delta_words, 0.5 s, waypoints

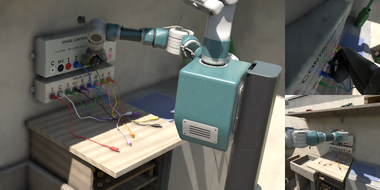R -174 653 1846, -48 87 11, 57 22 79, 0, tips 17 36 105, 18 59 108, 7 45 63, -10 43 55, -22 42 51. Base. Camera 864, 3 38 92, 100 -9 0

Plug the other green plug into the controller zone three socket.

R left 7 up 1 away 5 tipaway 0 close 1t505520488i505481486m500500500r500500500l501499500 B500500500
